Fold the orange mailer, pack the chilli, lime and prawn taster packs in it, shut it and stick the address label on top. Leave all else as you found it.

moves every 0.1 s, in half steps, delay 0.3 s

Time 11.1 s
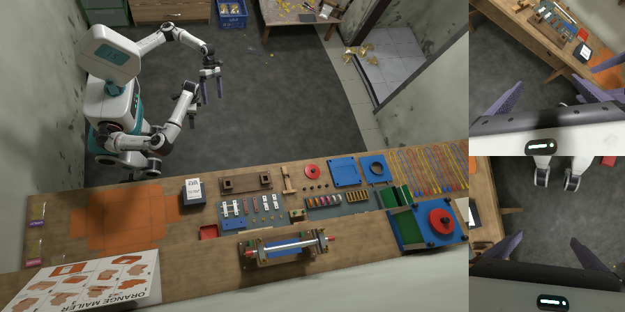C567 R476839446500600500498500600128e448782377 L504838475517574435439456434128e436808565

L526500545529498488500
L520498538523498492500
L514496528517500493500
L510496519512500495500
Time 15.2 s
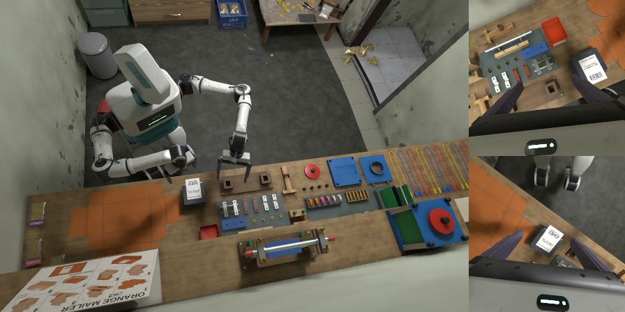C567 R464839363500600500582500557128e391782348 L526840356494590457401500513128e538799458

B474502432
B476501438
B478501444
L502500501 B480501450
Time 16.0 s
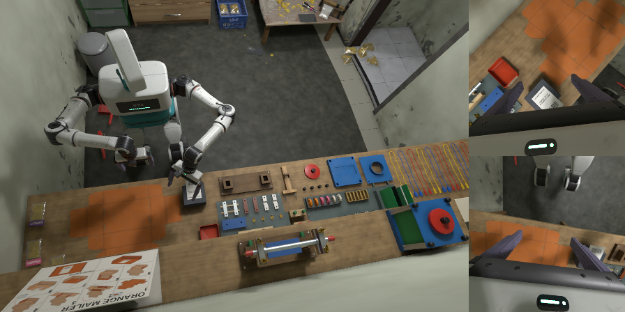C567 R411839371500600500598500519128e338782387 L465840340478590463414500552128e518798428

R502500501 L504500500
hold
hold
R500500500
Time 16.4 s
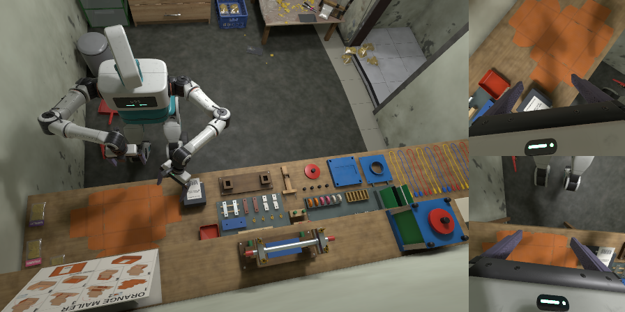C567 R402839375500600500599500511128e331782397 L453840340475590464419500558128e513799423

hold
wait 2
R500510500e500510500 L500510500e500510500
R500526500e500526500 L500526500e500526500
R500540500e500540500 L500540500e500538500
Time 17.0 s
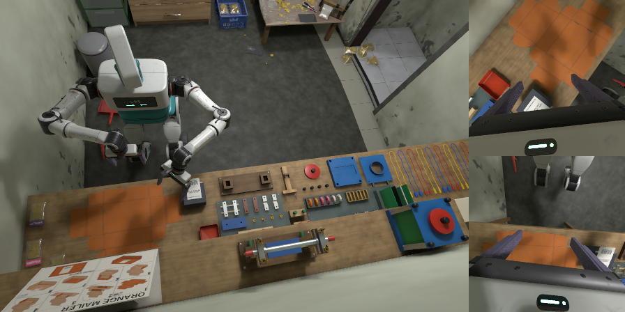C567 R402839375500600500599500511128e331782397 L454840340474590464419500558128e513799423

R500548500e498546499 L500548500e502546501
R500550500e498546499 L500550500e502546501
R500548500e498544499 L500548500e502546501
R500542500e500542500 L500542500e500542500
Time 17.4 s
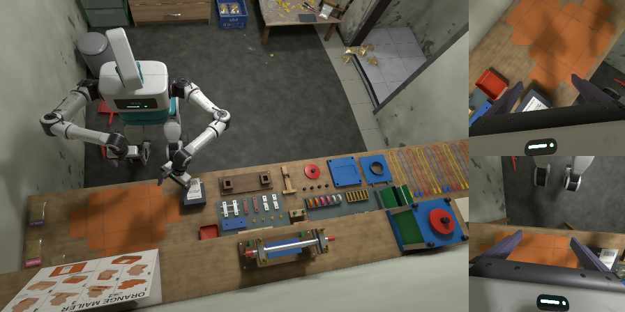C567 R402844375500600500599500511128e331787397 L454845340474590464419500558128e513804423

R500534500e502538501 L500534500e498538499
R500520500e503526504 L500518500e496526498
Re502510501
R500498500
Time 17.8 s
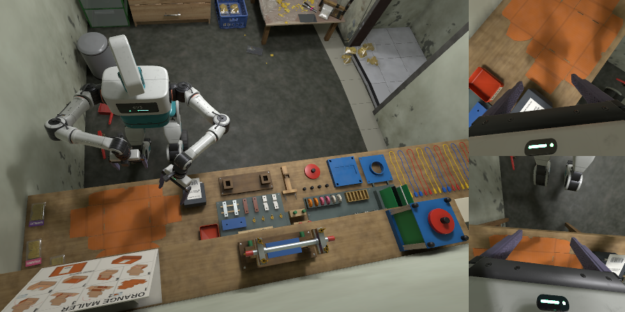C567 R402856375500600500599500511128e331799397 L454857340474590464419500558128e513816423

hold
hold
hold
R484508500514522494460 L481506492
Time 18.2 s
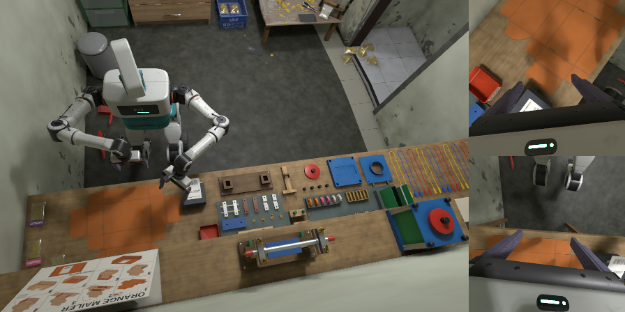C567 R402857375500600500599500511128e331800397 L454858340474590464419500558128e513817423

R467516498532546487460 L465508486498500499500
R459522496538554484460 L457510484
R462520500537554486500 L458510485498500499500
R464518499534552487460 L458510485
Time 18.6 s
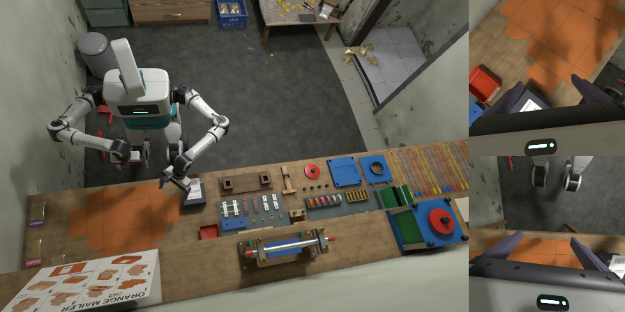C567 R400858375504600507600497499128e326804396 L451859339474590464419500558128e511817421

R462518498535552485460 L458508485
R462518498537554486460e436536518 L458508485498500499500
R464518499537552486460 L458508485
R466518500537550486460 L460508485498500499500
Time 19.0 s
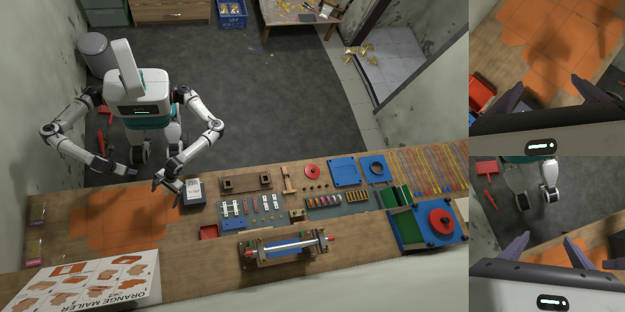C567 R392862375520594528592492462088e317811396 L443861336475590464419501558128e506817417

R467516498537550486471 L461508484
R471514498539550487500 L459510483497500501500
R475512500541550488500 L458510485
R475512500543548487500 L458510485
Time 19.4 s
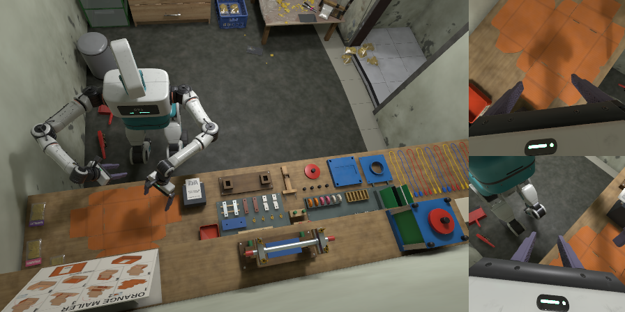C567 R384866375544580540568499427048e302820401 L434863332476590463419502558128e499817413

R475512500542548486500e450528543 L460508485
R476512498542548486500e452522547 L460508485
R476512498542548486500 L458508485500500500500e459498487
R476512498542548486500 L459508483
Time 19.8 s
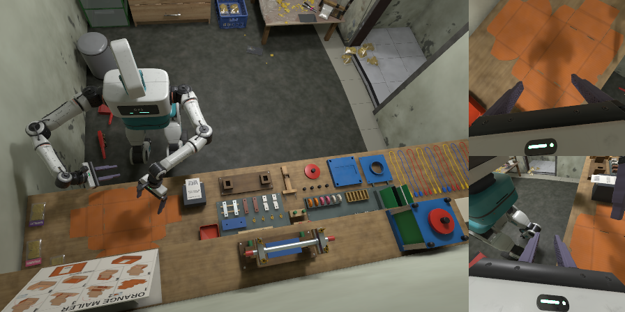C567 R378869374567562541537520409039e290828409 L425865329475589462419502558128e491818409

R478512499542548486500 L459506483
R480514499542548486500 L460512485
R481514497542548486500 L460512485502500501500
R483514498542548486500 L460514485
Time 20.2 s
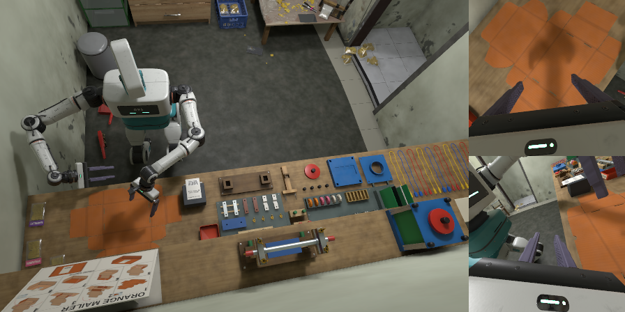C567 R372872374588539526503551414039e277834424 L415867325476589462419502558128e479818405

R486516497543548487500 L463520485
R487520495542544484500 L468528487
R490526493543542480500 L476534489
R499538486545538472500 L485538494502500501500
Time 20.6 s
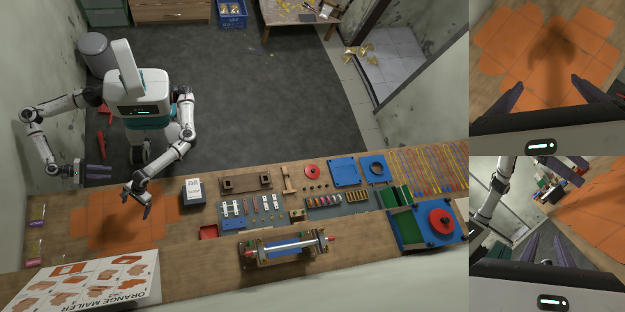C567 R369875373596526505483574435039e271837435 L407869322475590464419501558128e471819403

R508548481543534466500 L495542497
R517554477544532465500 L498544499
R519552476540530467500 L500542500
R511532483526520482500 L500526500
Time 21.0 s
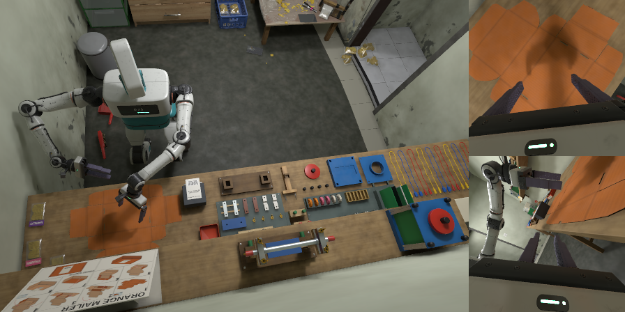C567 R367882371597511477484595475039e268840442 L401878320475590464419500558128e465824402

R503510495
hold
R500500500500500500500
hold
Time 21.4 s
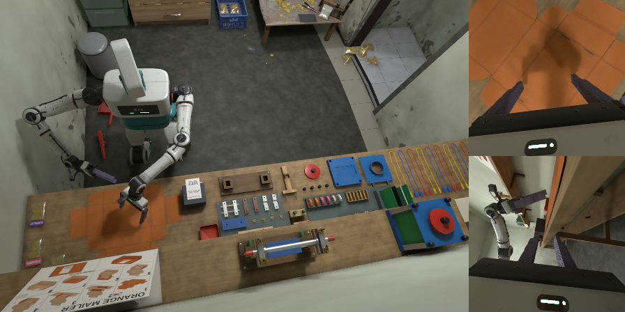C567 R370891367592500462499600500039e270845439 L401885319475590464419500558128e466827402

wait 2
L500512500
L500526500
L500532500
L500528504
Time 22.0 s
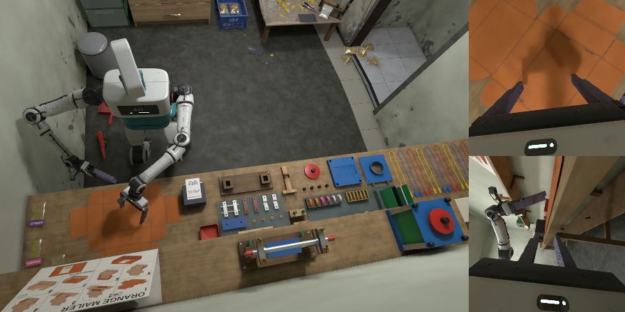C567 R370891367592500461500600500039e270845439 L401885319475590464419500558128e466828402

L499518531
R500502500 L498518563
L497520578504502497500
L498520580
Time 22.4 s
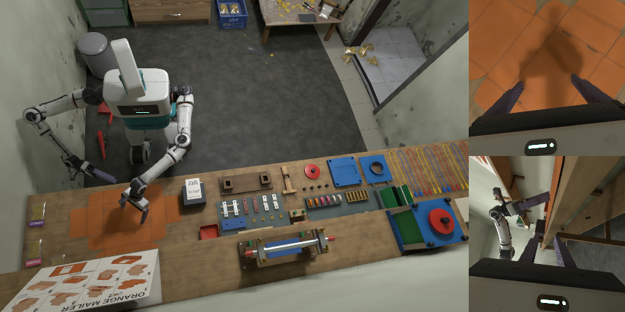C567 R370891367592500461500600500039e270845439 L401889320474589463418500558127e469829402

L497520582
L497520582
L497520582
L498520576
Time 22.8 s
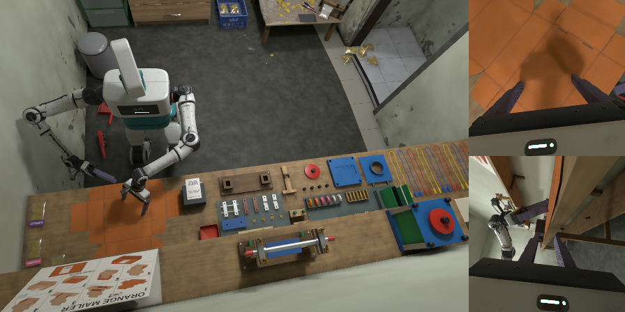C567 R370891367592500462500600500039e270845439 L401889333473589462418500558128e478827404

L498520551
L498520524
hold
hold
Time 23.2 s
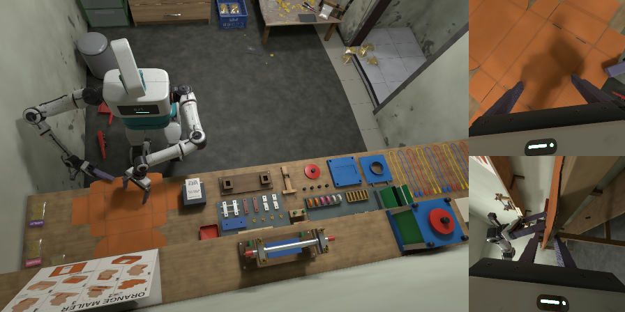C567 R370891367592500462500600500039e270845439 L400889348473588462418500557127e486825406

hold
R500500500500500500470 L500490509
L500466509
R500500500500498500500 L499464502
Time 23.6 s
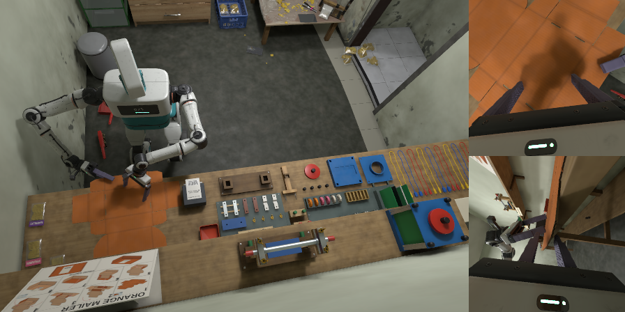C567 R370891367592500462500600500039e270845439 L400889350474589462418500558128e486824406

L499484502
R500500500500498500500
hold
hold
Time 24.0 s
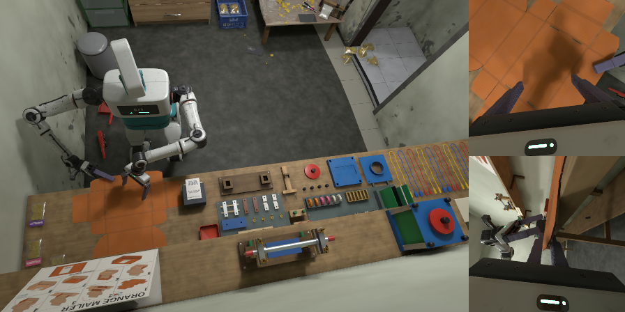C567 R370891367593500462500600500007e270845439 L400884351474590464419500558128e485822406

R500500500500500500493
hold
hold
hold
R500500504502500501500 L503498499501500503460
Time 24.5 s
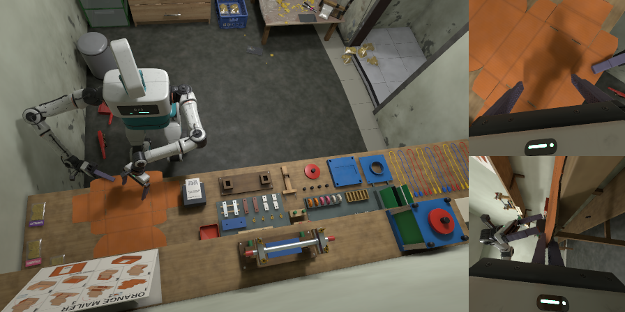C567 R370891367593500463500600500007e270845439 L400884351474590465419500558128e485822406

R497494526514500503500 L515486497502502508460
R495486547528500506500 L529474497505504516460
R494484549535500507500 L533468497507504522460
R496488541535500507500 L532466495508504523467
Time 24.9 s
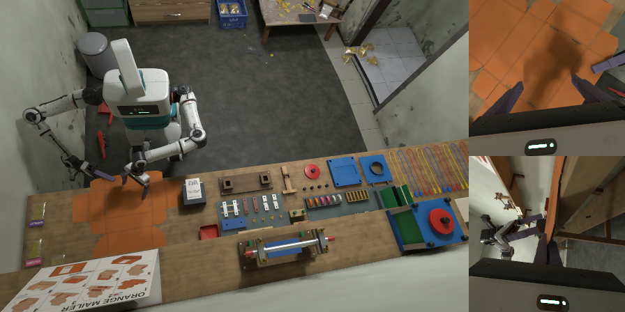C567 R370891368593501463500600501003e270845439 L400884351474590465419499559128e486822406

R496490537535500507500 L532466495508504523500
R496488537537500506500 L532468495507506522500
R496488532539500507500 L532468495507506522500
R498490529539500507500 L532468495507504522500
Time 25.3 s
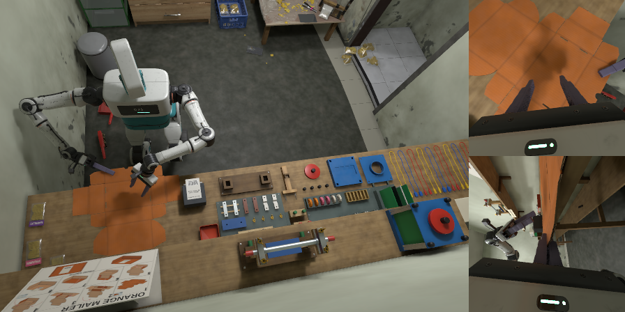C567 R369887378592515464495596527003e265837453 L407876350458586471422483561064e500826412

R498490524537500506500 L532468495507504522500
R499492522537500506500 L532472495507504522500
R500494518539500507500 L532474495507504522500
R500494513539500507500 L532478495508504523500
